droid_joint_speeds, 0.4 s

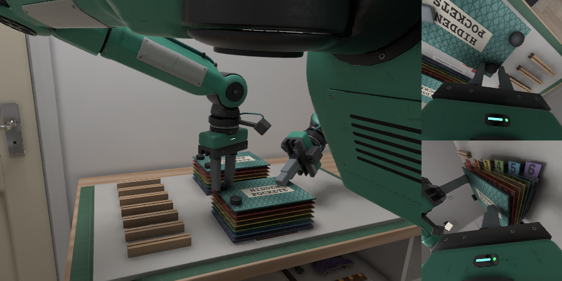R joints 41 39 -61 103 -71 66 31, 449 -34 940, -35 79 -50, -1 -53 -85, 0. L joints 95 32 -116 117 82 -67 -70, 473 109 943, 1 0 -100, -42 91 0, 32. Torso joints 718. Base. Camera -116 355 1211, 91 -33 -26, -34 -94 2

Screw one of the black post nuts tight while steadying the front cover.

[-0.01, 0.00, 0.00, -0.01, 0.00, 0.00, -0.01, 1.00, -0.10, 0.03, 0.09, 0.00, -0.06, -0.07, 1.92, 0.71, 0.007, 0.000, 0.000, 0.000]
